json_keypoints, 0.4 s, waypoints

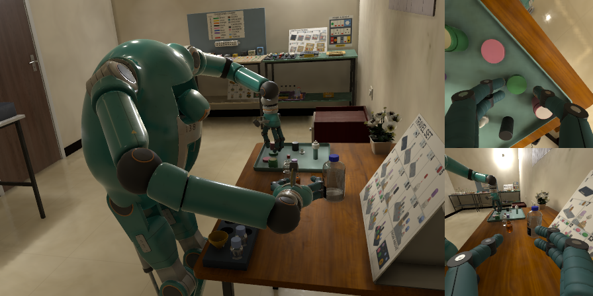R 498 -182 150, 1 99 -16, 100 -1 0, 51, tips 0 -34 145, 12 34 147, -12 33 146. L 312 379 38, 1 0 -100, -72 69 -1, 45, tips 0 32 145, 12 -31 147, -12 -31 146. Base. Camera 627 -1092 587, -32 88 -34, 95 31 -8
{"right": {"points": [496.8, -300.2, 168.7, 463.0, -181.2, 150.2, 534.0, -182.2, 150.0], "thumb": [0.0, -34.4, 145.0], "index": [11.5, 34.1, 146.7], "middle": [-11.5, 33.3, 146.1]}, "left": {"points": [310.6, 378.9, 158.2, 288.3, 401.4, 38.0, 335.4, 356.0, 38.5], "thumb": [0.0, 31.8, 145.3], "index": [11.5, -30.7, 146.5], "middle": [-11.5, -30.6, 146.3]}, "base": [0.0, 0.0, 0.000]}

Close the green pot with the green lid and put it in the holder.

{"right": {"points": [496.7, -300.1, 168.8, 462.7, -181.1, 150.2, 534.2, -182.1, 149.9], "thumb": [0.0, -34.7, 144.9], "index": [11.5, 33.6, 146.1], "middle": [-11.5, 34.2, 146.0]}, "left": {"points": [311.7, 377.2, 140.1, 289.3, 400.0, 20.0, 336.3, 354.8, 20.3], "thumb": [0.0, 32.0, 145.5], "index": [11.5, -30.6, 146.6], "middle": [-11.5, -30.9, 146.3]}, "base": [-0.2, 0.0, 0.000]}
